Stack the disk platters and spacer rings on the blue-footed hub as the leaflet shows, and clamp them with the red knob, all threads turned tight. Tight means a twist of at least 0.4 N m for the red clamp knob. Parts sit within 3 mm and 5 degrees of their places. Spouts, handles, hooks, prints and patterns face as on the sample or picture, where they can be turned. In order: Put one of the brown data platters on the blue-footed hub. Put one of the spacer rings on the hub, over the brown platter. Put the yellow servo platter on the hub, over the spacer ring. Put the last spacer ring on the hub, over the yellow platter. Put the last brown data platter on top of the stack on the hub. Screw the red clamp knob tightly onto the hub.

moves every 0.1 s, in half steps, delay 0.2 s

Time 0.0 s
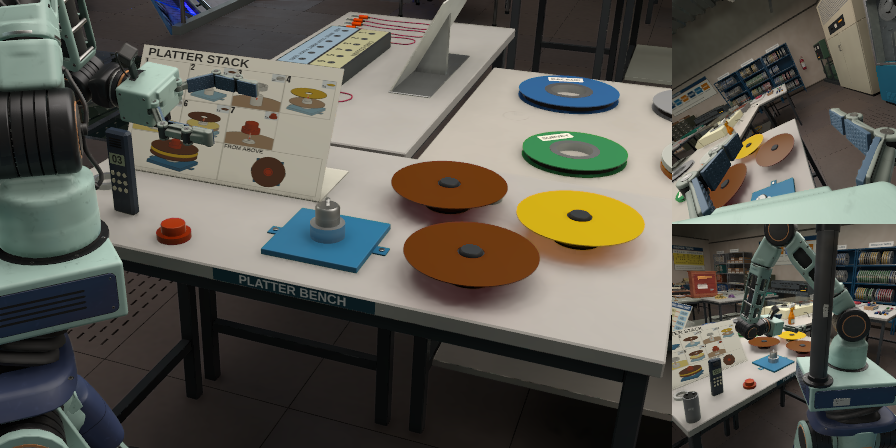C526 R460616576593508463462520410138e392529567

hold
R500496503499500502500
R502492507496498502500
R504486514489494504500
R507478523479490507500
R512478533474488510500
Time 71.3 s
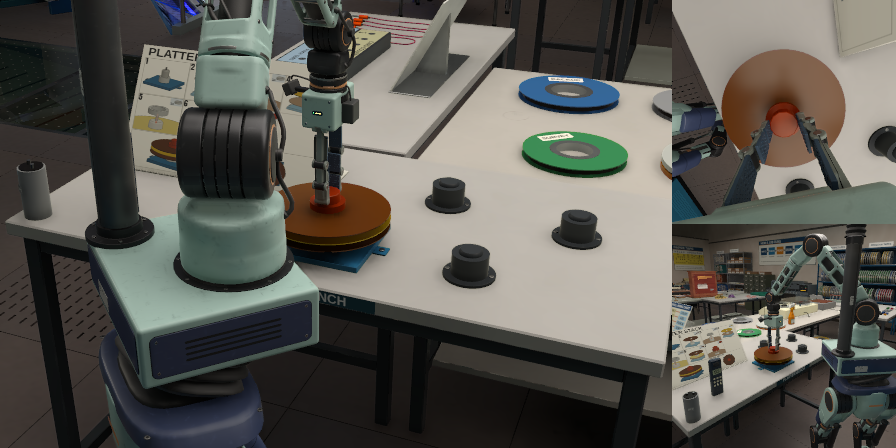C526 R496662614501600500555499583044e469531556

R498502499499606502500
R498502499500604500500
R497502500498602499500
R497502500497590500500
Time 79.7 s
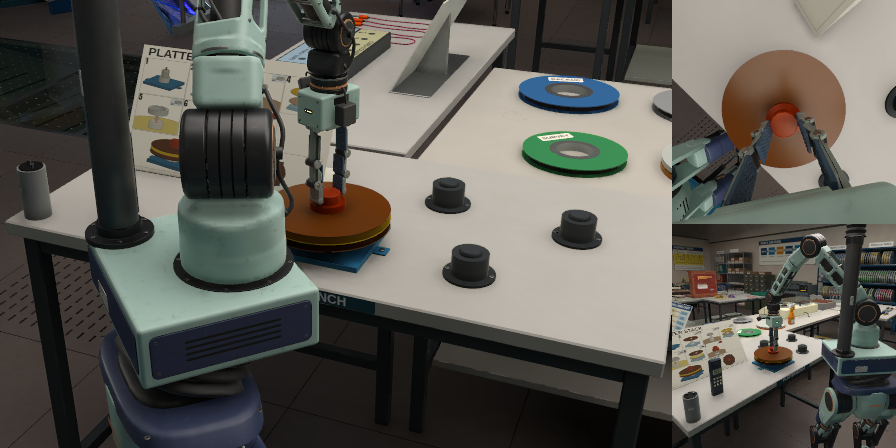C526 R496663614500600500583499556044e463532557

R498502499500604500500
R498502499500588500500
R498502499500568500500
R498502499497538500500
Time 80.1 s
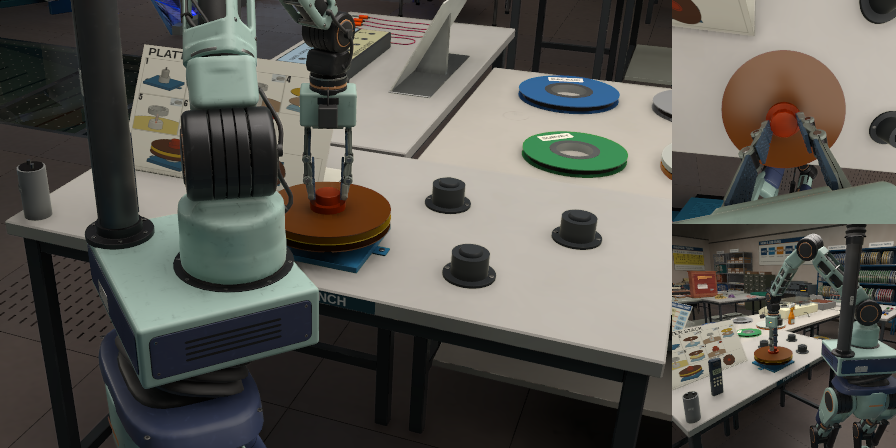C526 R496663613500600501598500482044e456535559

hold
R498502499500502500500
hold
hold
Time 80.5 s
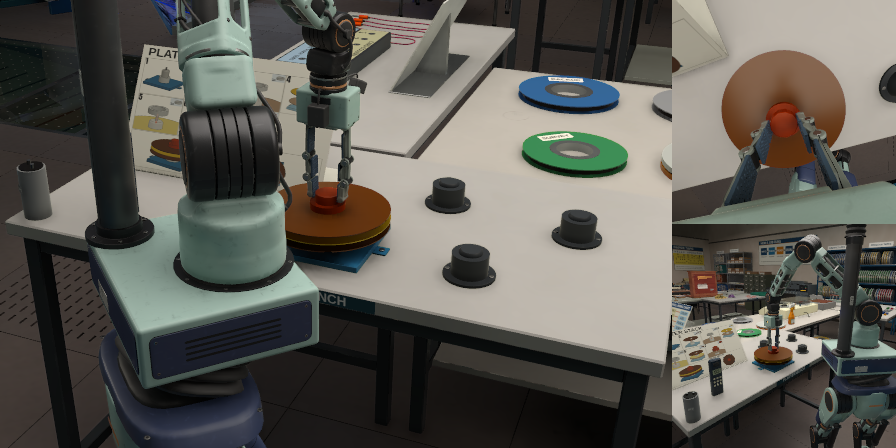C526 R496663613500600500591500459044e455536559

R498502499499472502512
R498502499499442502500
R500502500500416500500
R502500501500402500500
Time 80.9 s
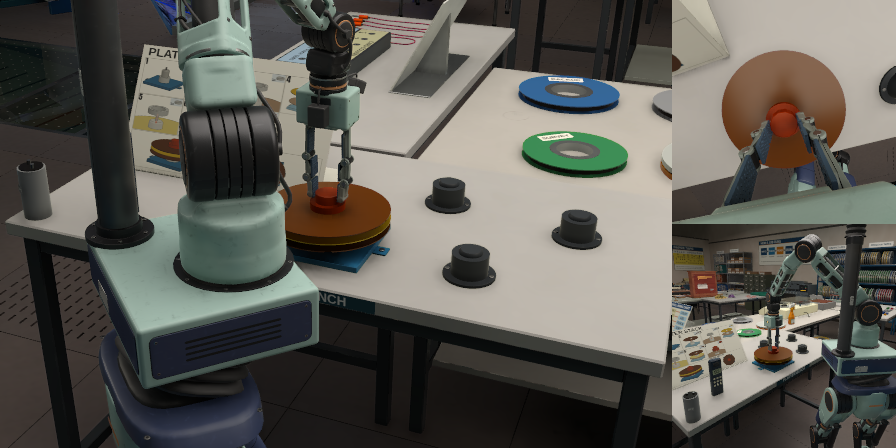C526 R495663613500600500596500471048e457535559

R502500501500396500500
R502498501500394500500
R500498500500394500500
R500500500500394500500
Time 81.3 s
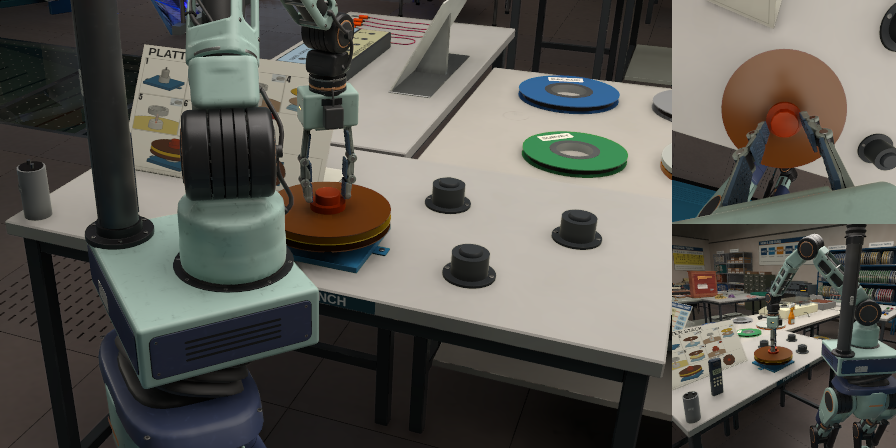C526 R495663614501600500591500542056e464533557

R500500500499394502500
R500500500499394502500
R500500500500396503500
R500500500500396503500
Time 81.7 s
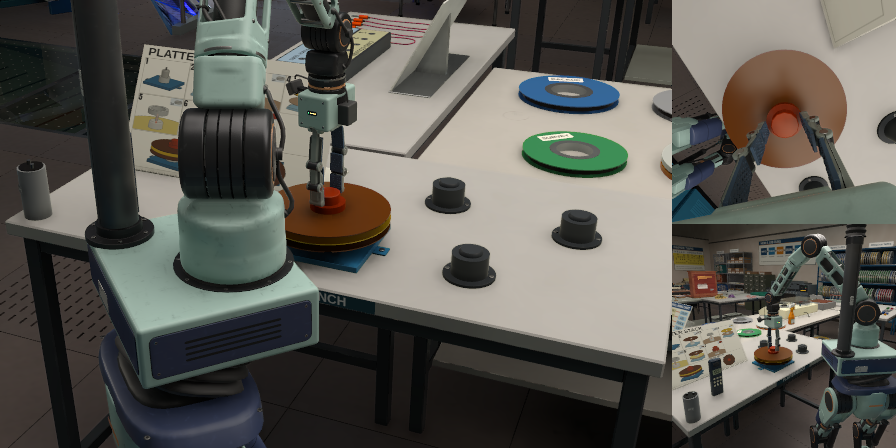C526 R495663614501600499533500595056e471531555

R500500500500394500500
R500500500500394500500
R500500500499394502500
R502500501499394502500
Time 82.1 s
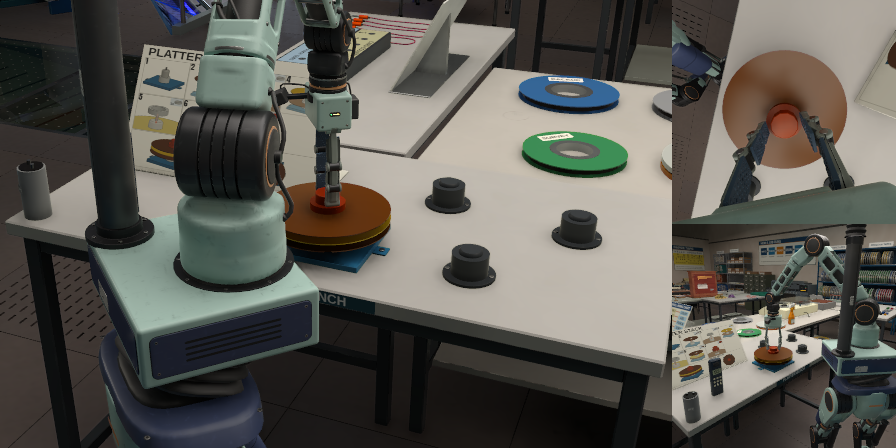C526 R495663614501600500456500590056e479530554

R500500500500394500500
R498500499500392500500
R500500500499392502500
R500500500499394502500
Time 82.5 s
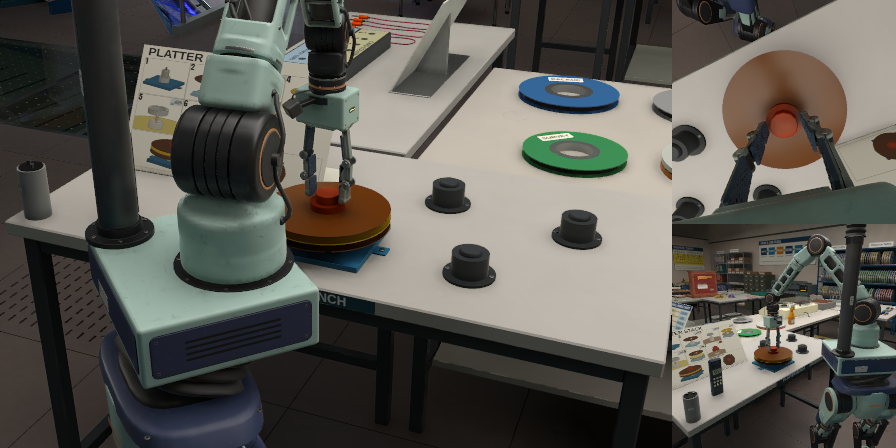C526 R495663614501600500405501532056e486531552

R500500500499394502500
R501500498499396502500
R500500500499396502500
R500500500499394502500
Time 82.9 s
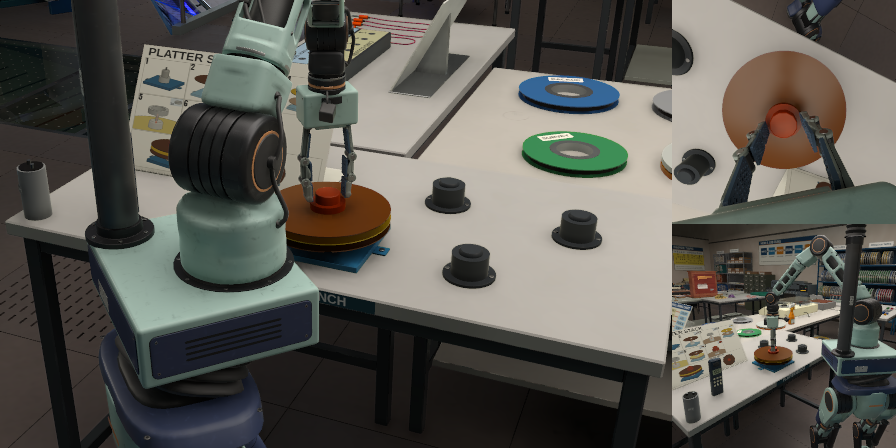C526 R495663614501600500411500454056e493532550

R500500500499394502500
R500500500499394502500
R500500500500394503500
R500500500500394503500
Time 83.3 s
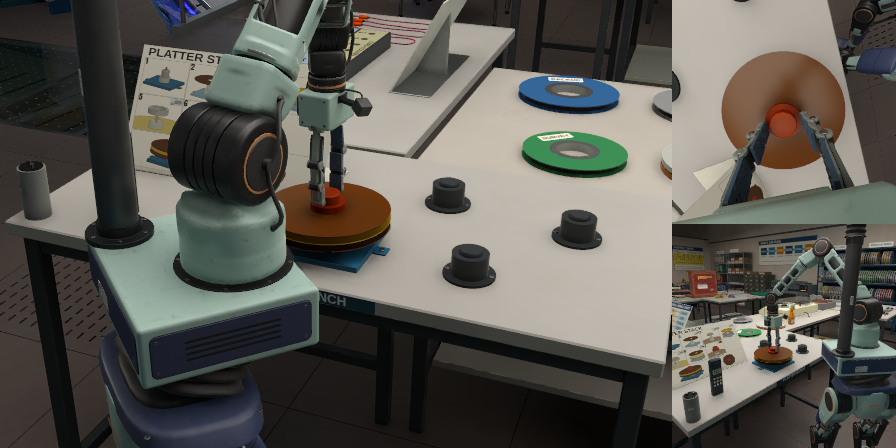C526 R495663614501600499471499404056e501534549

R501502498500394500500
R500500500500394500500
R500500500499392502500
R502500501499394502500
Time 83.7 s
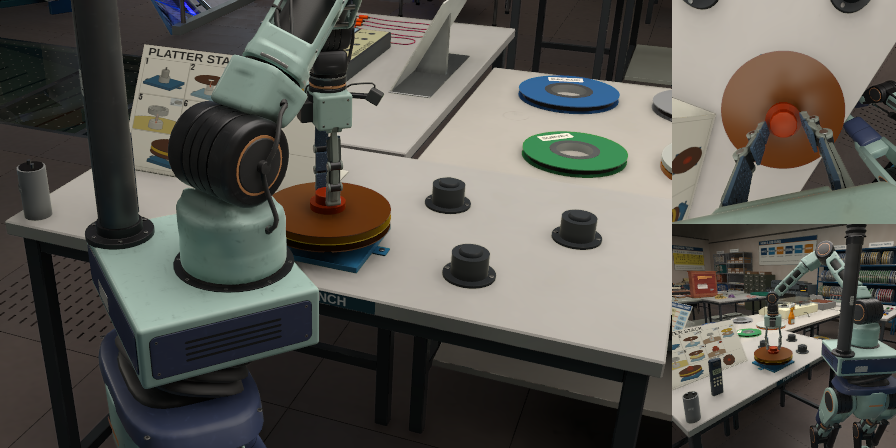C526 R495663614501600500548499412056e509538547

R500502500499394502500
R500500500499398502500
R500500500499412502500
R500500500500432500500
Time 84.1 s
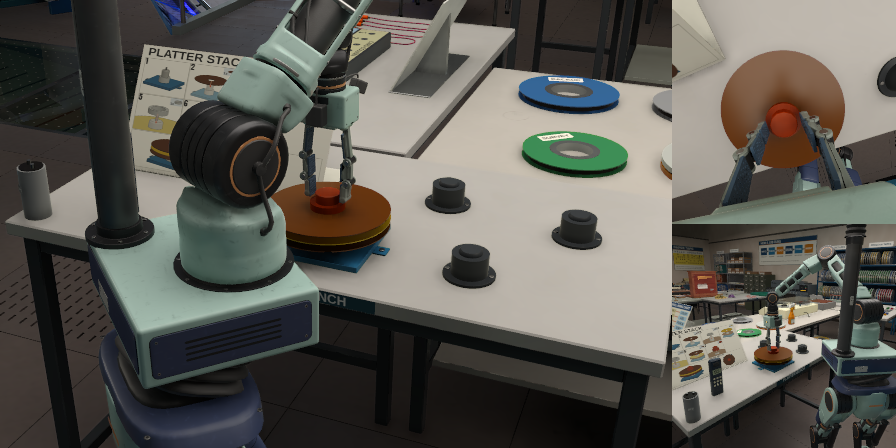C526 R495663614500600500596499472056e516543545

R500500500500462500500
hold
hold
hold
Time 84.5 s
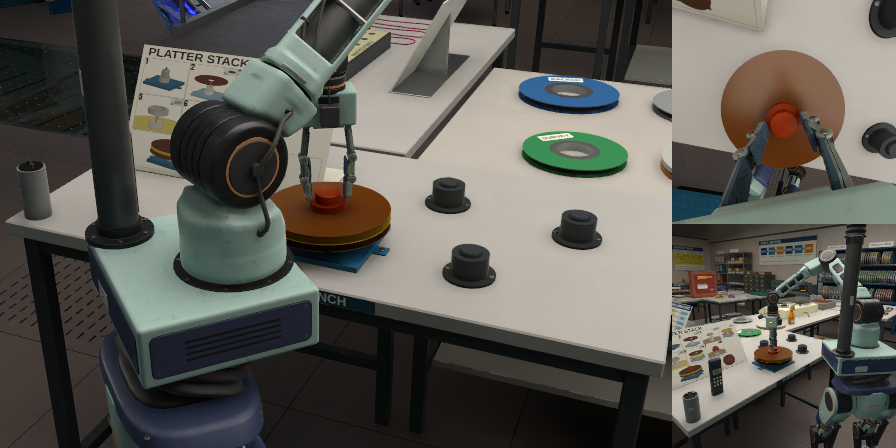C526 R495662614501600499599499514056e519545545

R500500500502528501473
R500500500502556501500
R500500500501580498500
R499500502500596497500
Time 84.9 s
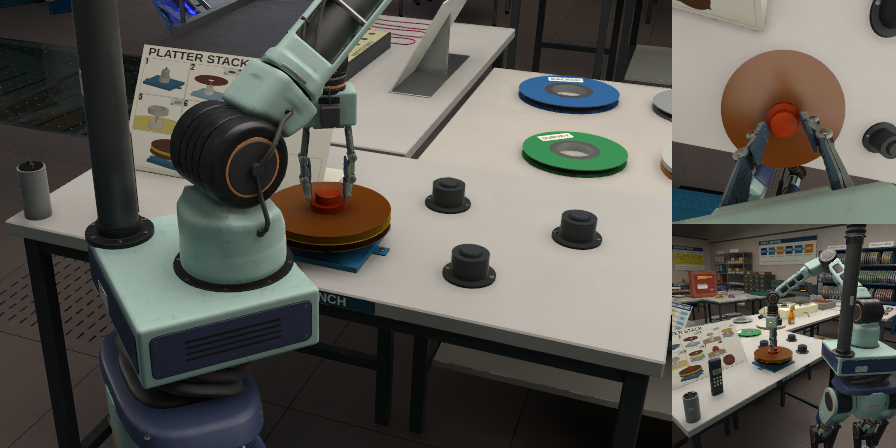C526 R495662614500600500600500500051e518543545

R500500500500604497500
R500500500501608498500
R500500500501608498500
R500500500501606498500
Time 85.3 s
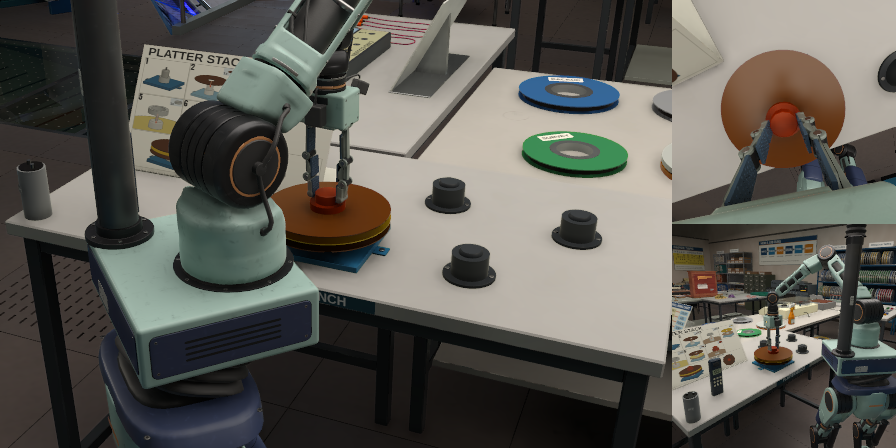C526 R495663614500600500576500435044e511539546

R500500500500606497500
R501500498500608497500
R501500498501606498500
R501500498501606498500
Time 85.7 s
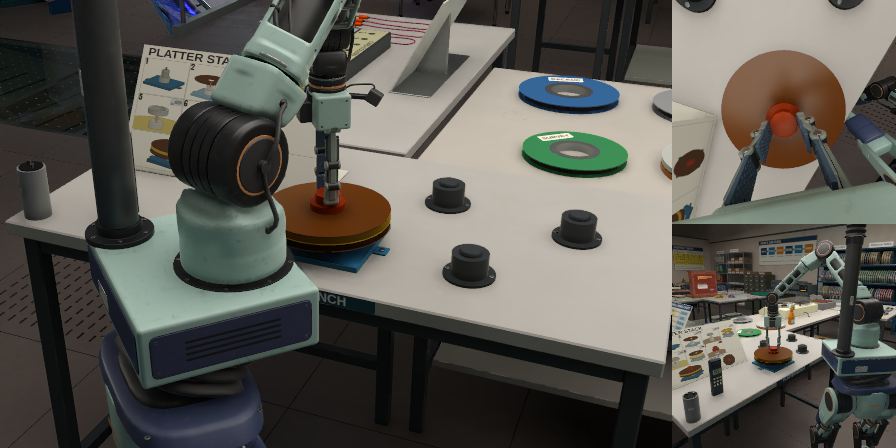C526 R495663614500600500505500400044e503535548

R501500498501606498500
R500500497500606497500
R500500497500606497500
R500500497500606497500
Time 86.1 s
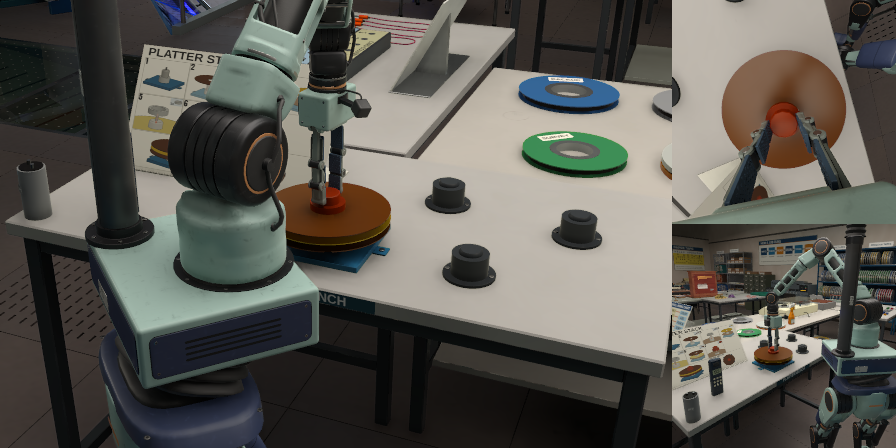C526 R495663614500600500433500426044e495533550

R500500497500606497500
R500500497500608497500
R498500496500606497500
R498500496500604497500
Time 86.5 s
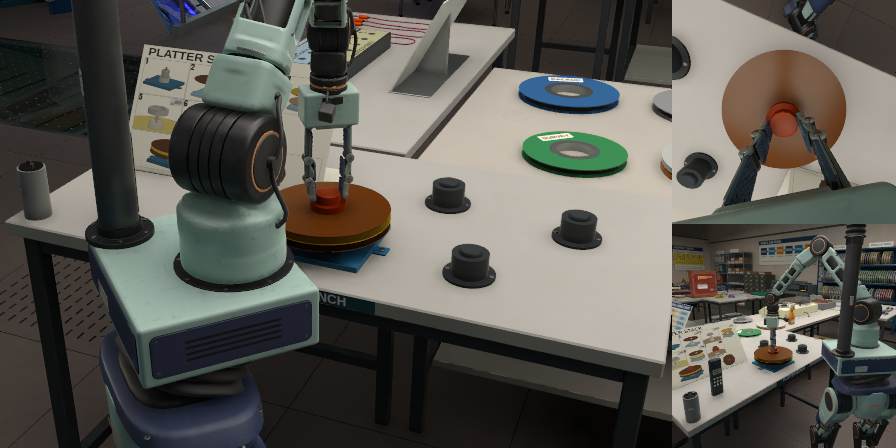C526 R495663614499600500400499497044e488531551

R498500496498606499500
R498500496498606499500
R497500498498608499500
R497500498498606499500
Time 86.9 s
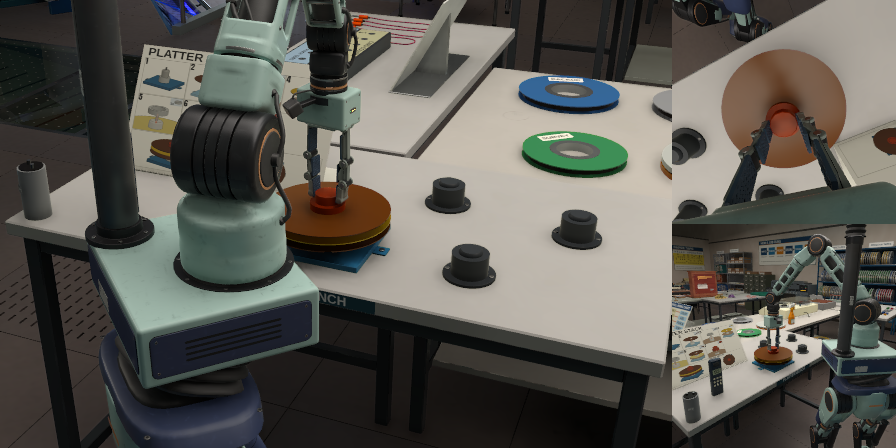C526 R496663614500600501427499569044e481530553

R497500498498606499500
R497500498497606500500
R497502498497606500500
R497502498497606500500
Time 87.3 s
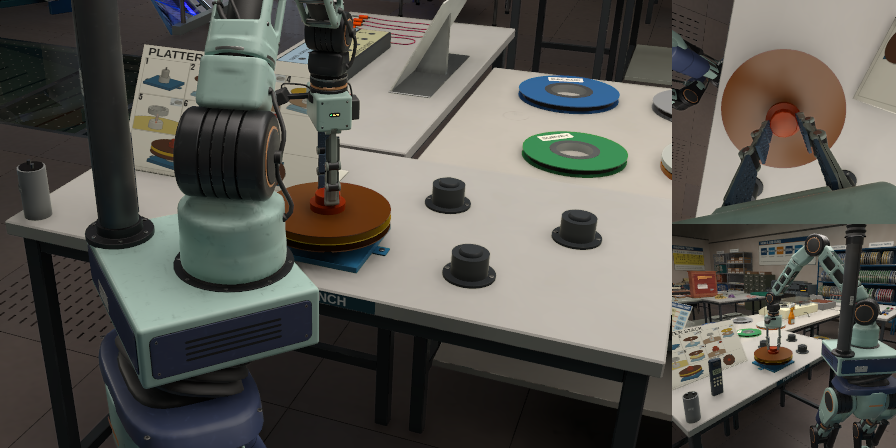C526 R496663614500600501498499600044e474531554

R496502499497608500500
R496502499497606500500
R497502500497606500500
R497502500500604500500e457512512
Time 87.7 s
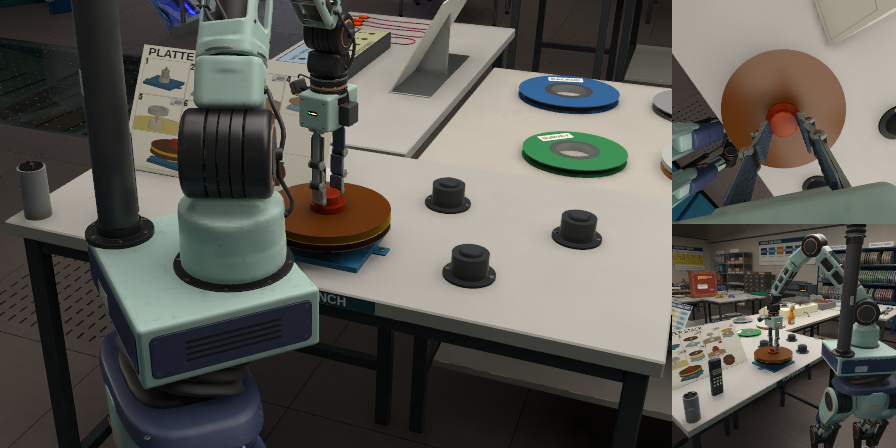C526 R496663614500600500571499571044e466532556

R497502500500606500500
R497502500500604500500
R497502500500588500500
R498502499500566500500
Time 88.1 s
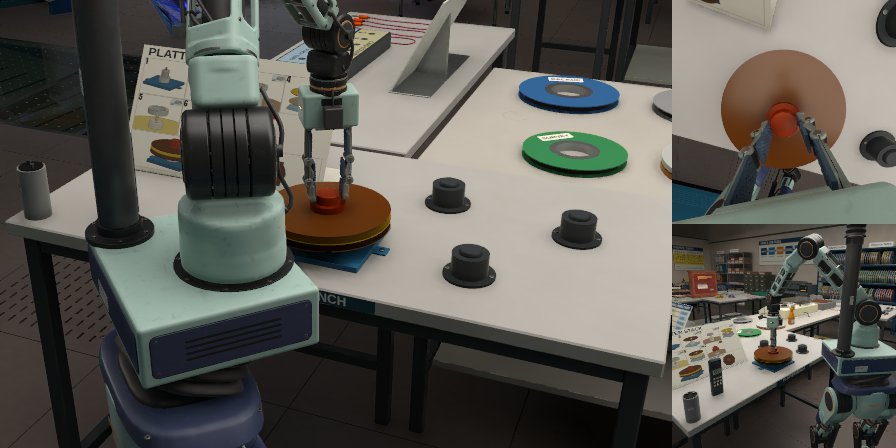C526 R496663613500600500600500499044e458534559

R500500500500538500500
hold
hold
R500500500499474502512
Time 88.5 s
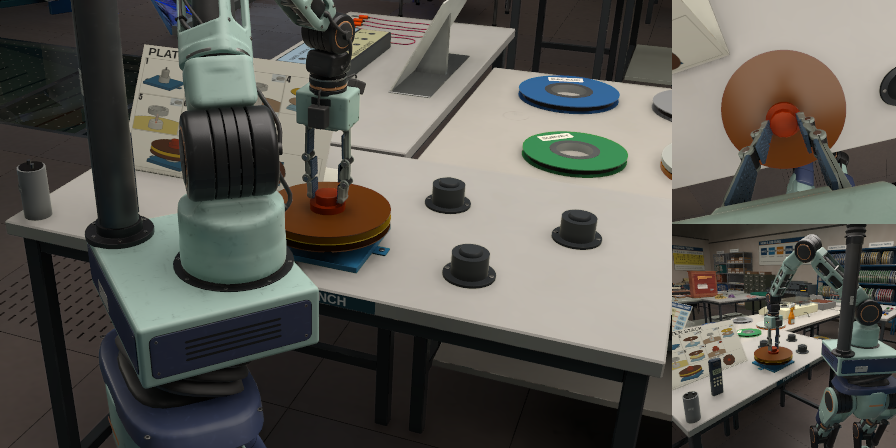C526 R496663613501600500591500459044e455536559

R500500500499446502500
R500500500500422500500
R500500500500406500500
R500500500500398500500
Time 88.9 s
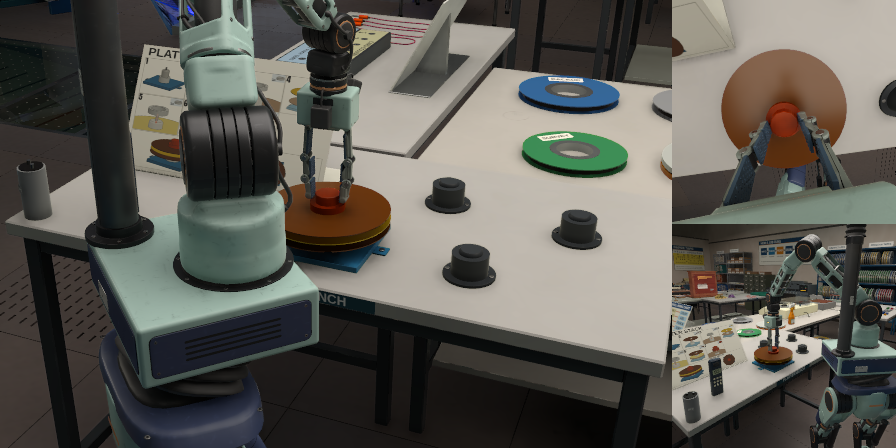C526 R495663613500600500599500485056e459534559

R502500501500396500500
R500500500500396500500
R500500500500396500500
R500500500500396503500
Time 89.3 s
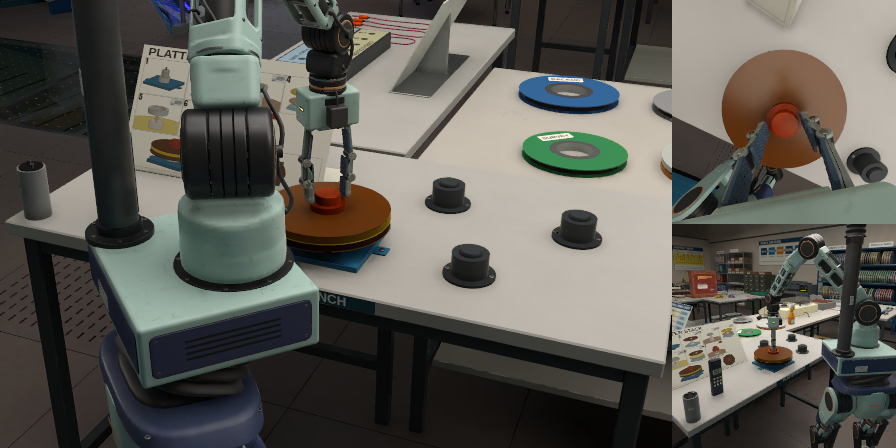C526 R495663613501600500582500557056e466532557

R500500500500398503500
R501500498500396500500
R500500500500398500500
R500500500500398500500
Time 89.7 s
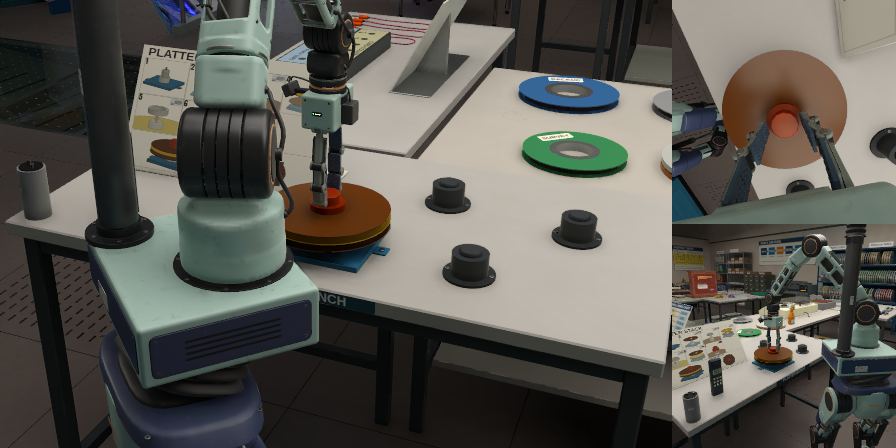C526 R495663614500600500519500598056e473531555

R502500501499398502500
R500500500499396502500
R500500500499398502500
R498500499500396500500
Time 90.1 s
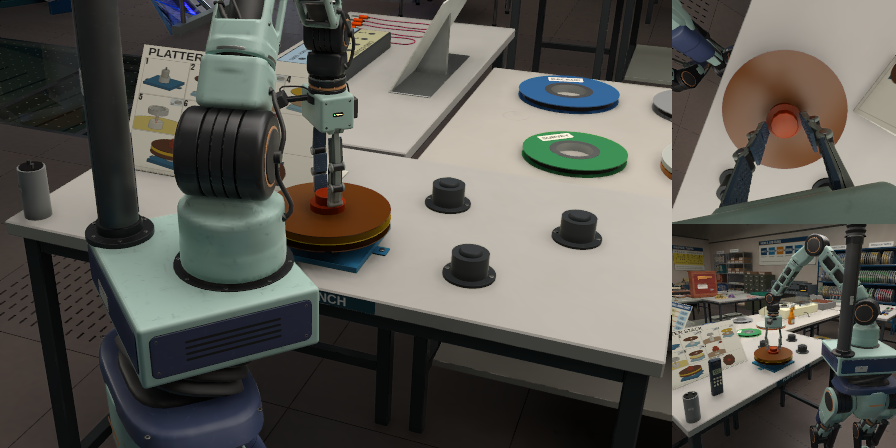C526 R495663614500600500445501583056e480531554

R500500500500396500500
R500500500499398502500
R500500500499398502500
R500500500499396502500
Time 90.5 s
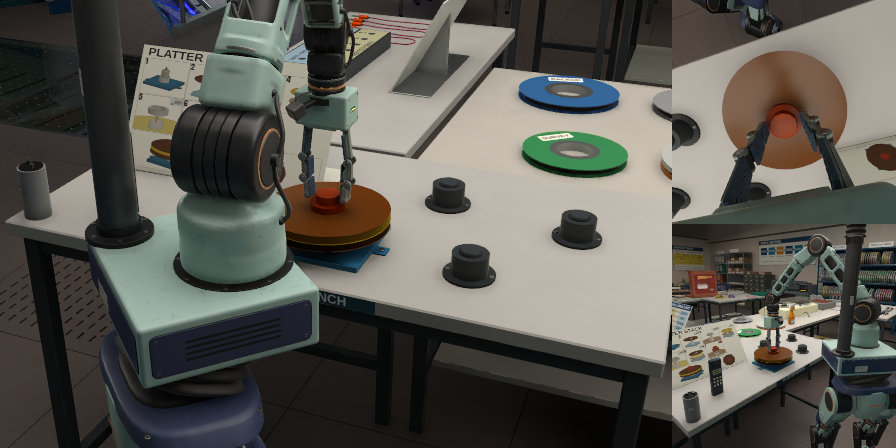C526 R495663614501600500402501521056e487531552

R500500500499396502500
R500500500499398502500
R500500500499398502500
R500500500502396501500
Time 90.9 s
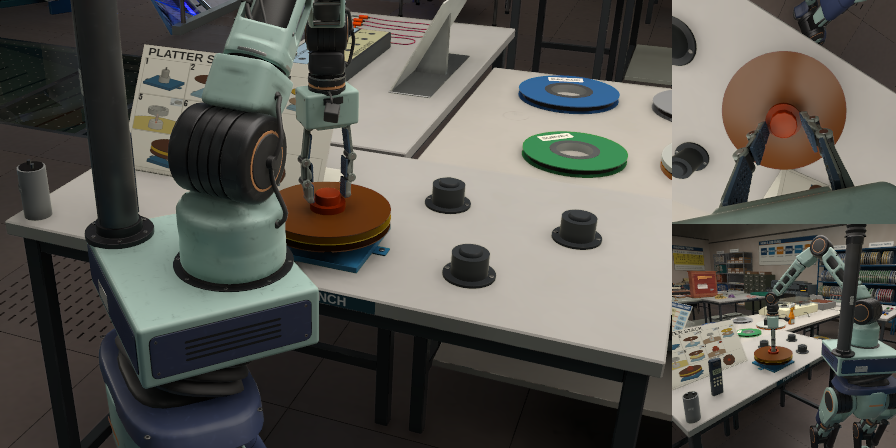C526 R495663614501600499415500447056e494532550

R501500498500398503500
R501500498499396502500
R502500501500400500500
R499502502500414500500
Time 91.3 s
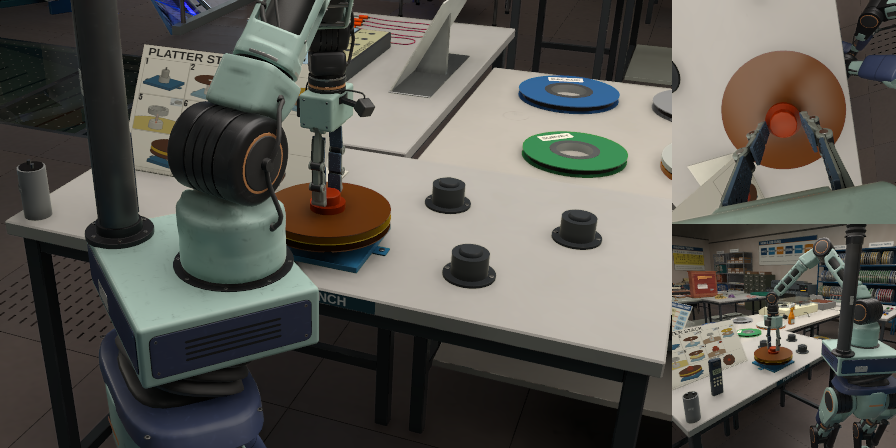C526 R495663614500600500477500403056e502535548

R498500499499434502500
R500500500500464500500
R500500500500488500500
R500500500500498500500
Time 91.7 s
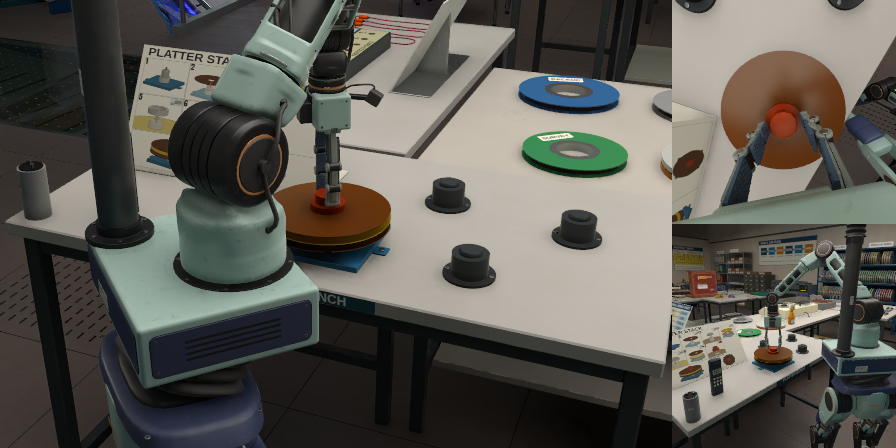C526 R495663614500600500534500406056e507537547

R500500500
R500500500500504500473
R500500500500526500500
R500500500500552500500
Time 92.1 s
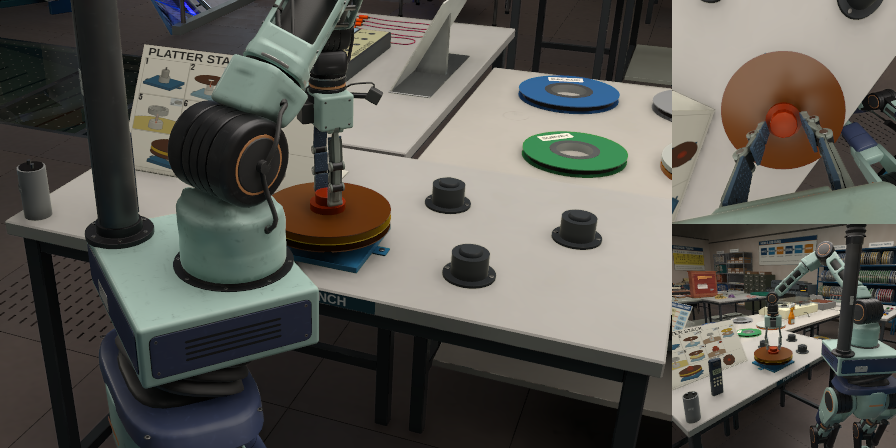C526 R495663614500600500536500407056e507537547

R500500500500576500500
R498500499501592498500
R498500499501600498500
R498500499500600500500
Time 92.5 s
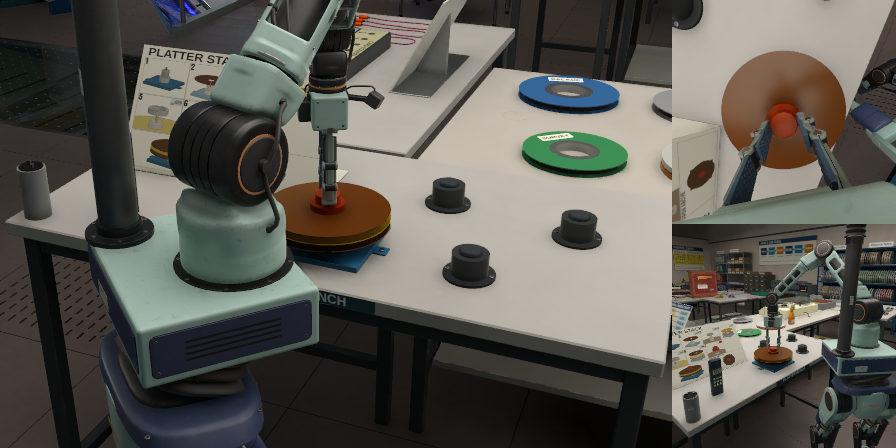C526 R495663614500600500493500400044e502534548

R500500497500602500500
R500500497500604500500
R500500497498606499500
R500500497498602499500
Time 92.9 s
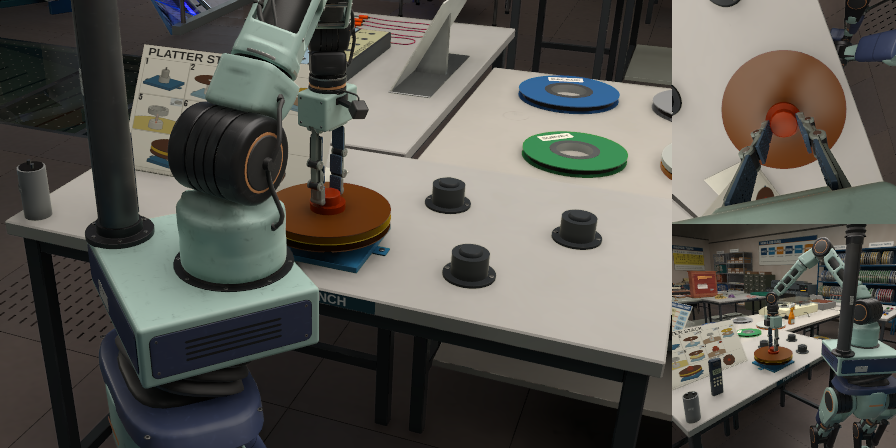C526 R495663614500600500428500430045e495532550

R498500499500586500500
R498500499500568500500
R498500499500540500500
hold
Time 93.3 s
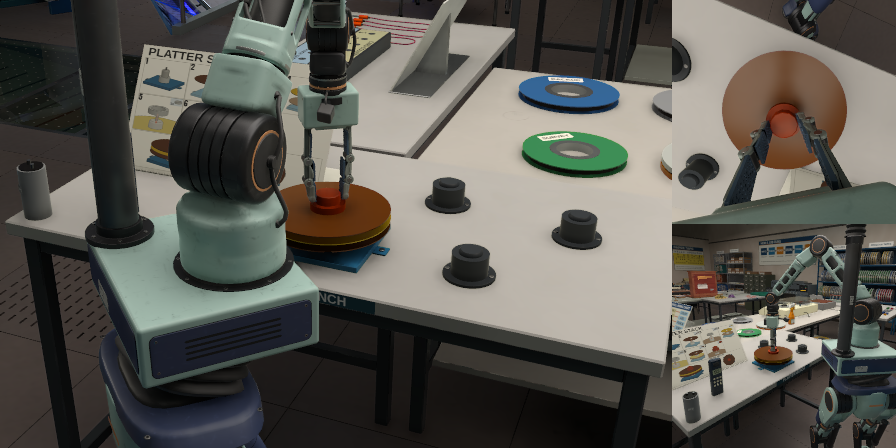C526 R495663614500600500400500490045e489531551

R499500502500504500500
hold
hold
R499500502501520498500
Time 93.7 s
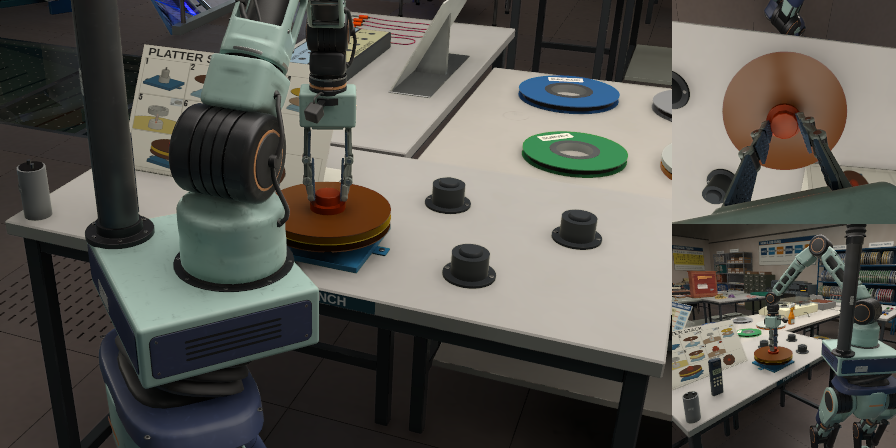C526 R495663613500600499400500502044e489531551

R499500502501540498500
R500500500500548500500
R500500500500546500500
R498500499500532500500
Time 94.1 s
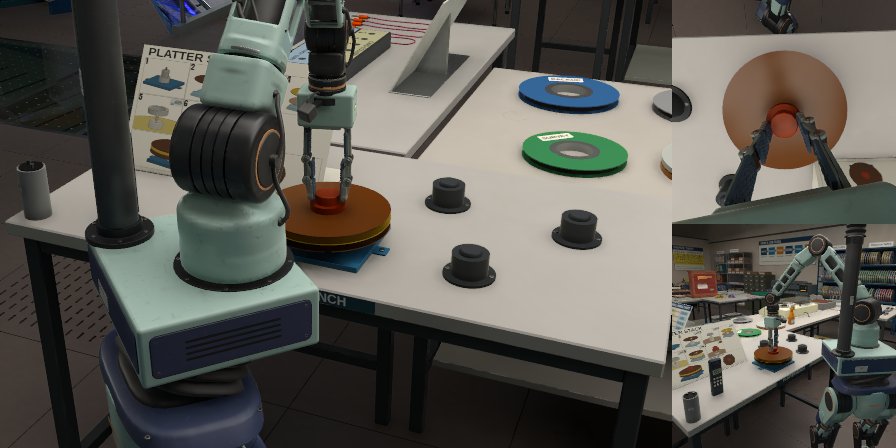C526 R495663614501600500403501523045e486531552

hold
hold
R498500499500522500500
R498500499500540500500
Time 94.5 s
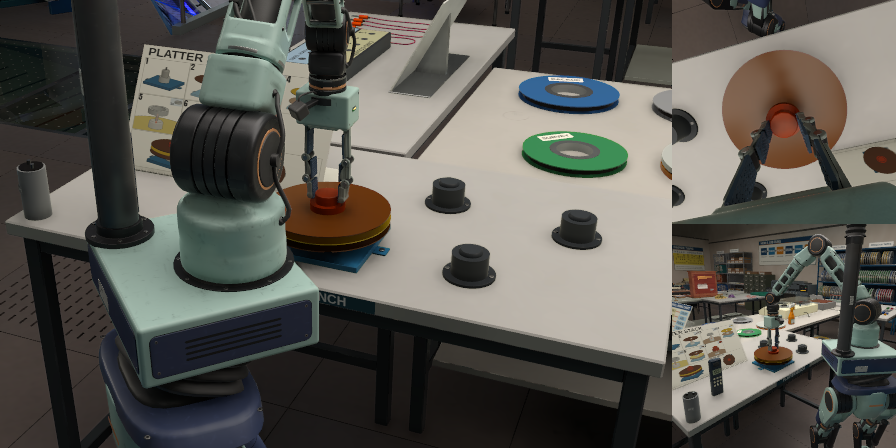C526 R495663614501600500406500535044e485531552

R500500500500548500500
R500500503500546500500
R500500500500530500500
hold
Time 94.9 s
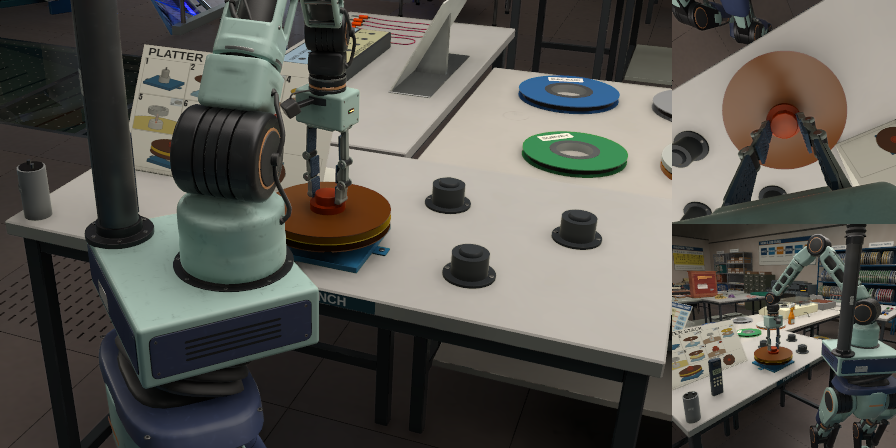C526 R495663614500600500421500562044e483531553

hold
R500500500500504500516
hold
hold
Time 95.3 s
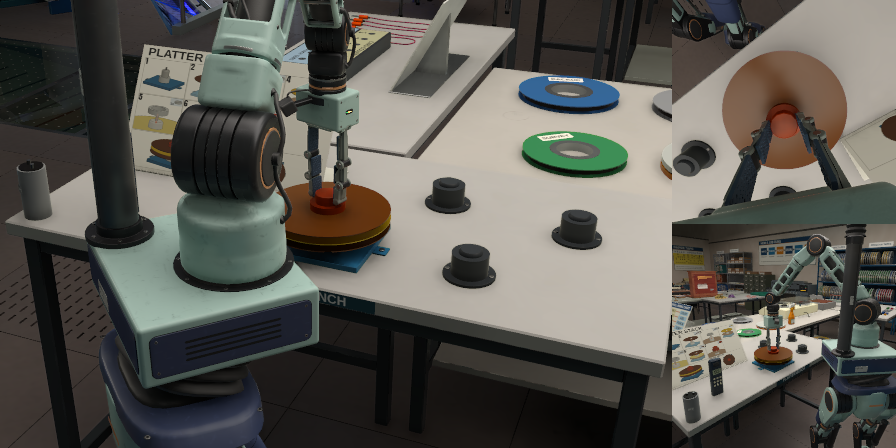C526 R495663614500600500424500564044e482531553

hold
R500498500
R500492500
R500482500
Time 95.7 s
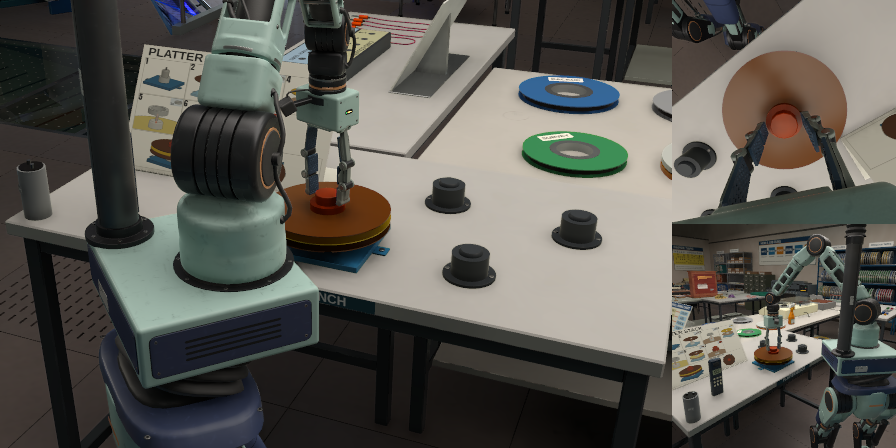C526 R495663614500600500424500566060e482530553

R500466500
R500450497
R497438490
R494436482
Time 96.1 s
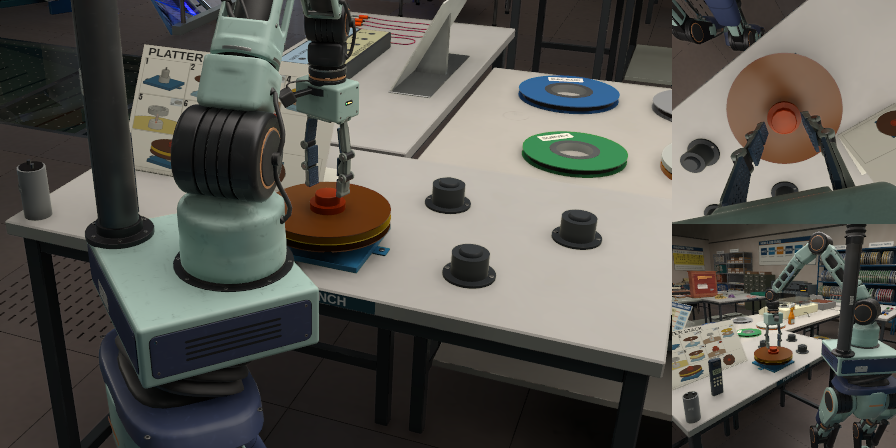C526 R495656614500600500425500566060e481527549

R493446477
R493458477
R495472481
R497484490
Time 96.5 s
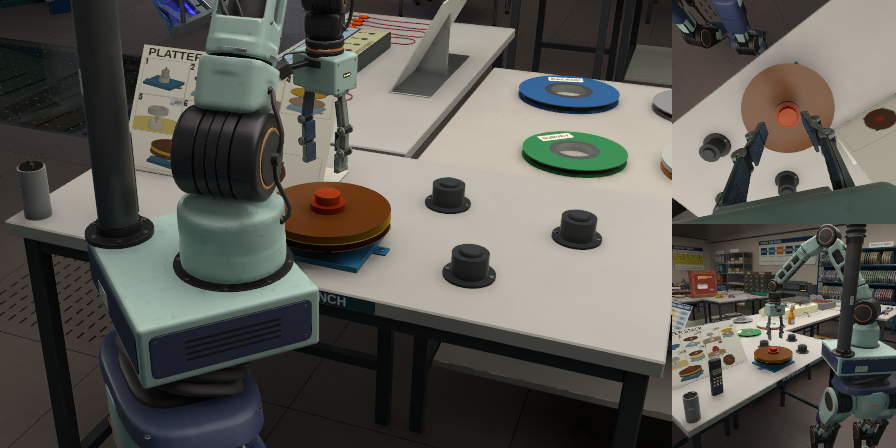C526 R494644609500600500425500566060e479521540

R500494497
hold
R500500500
hold
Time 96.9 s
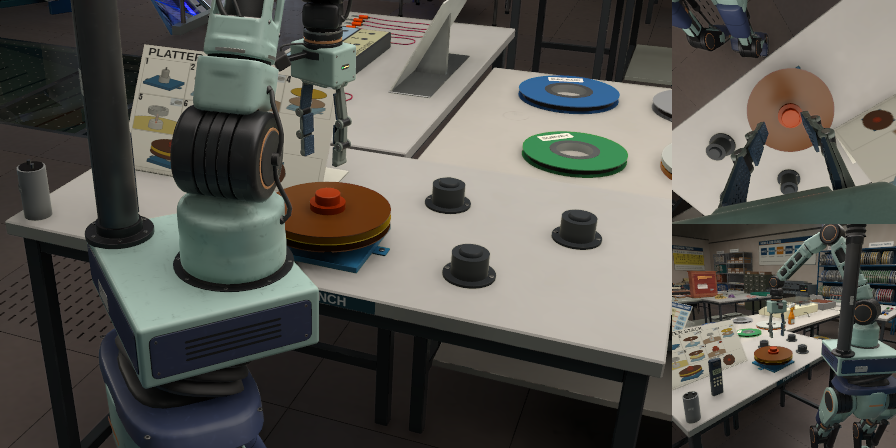C526 R493642608500600500425500566060e478520538

hold
hold
hold
hold
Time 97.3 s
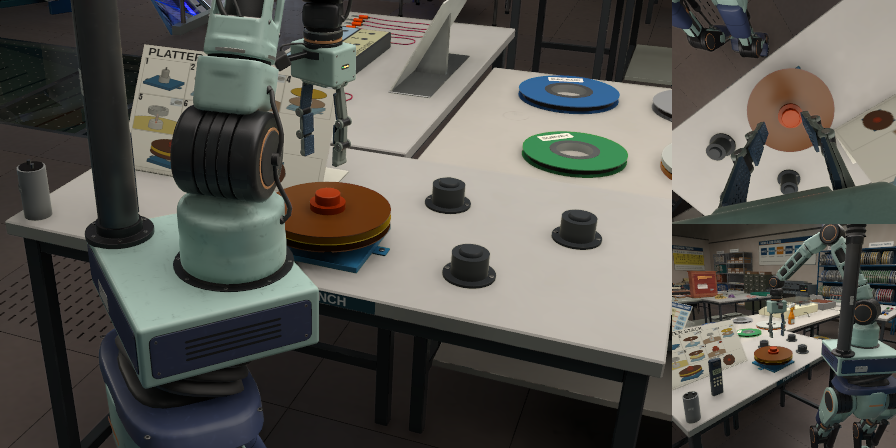C526 R493642608500600500425500566060e478520538

hold
hold
hold
hold
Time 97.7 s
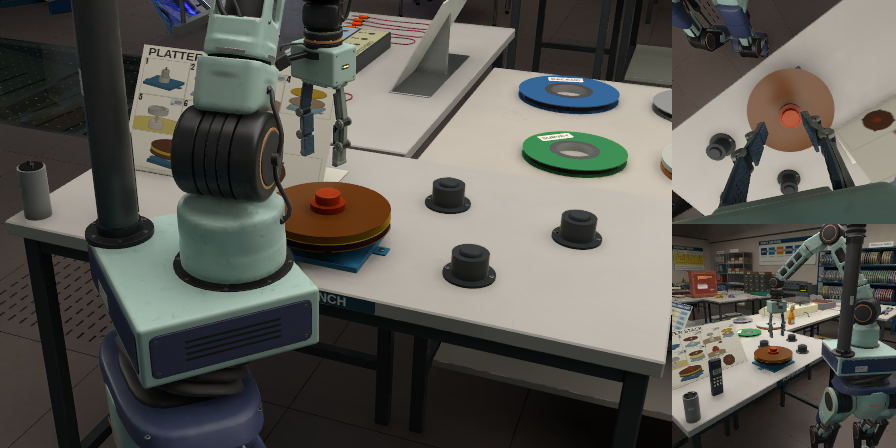C526 R493642608500600500425500566060e478520538

done
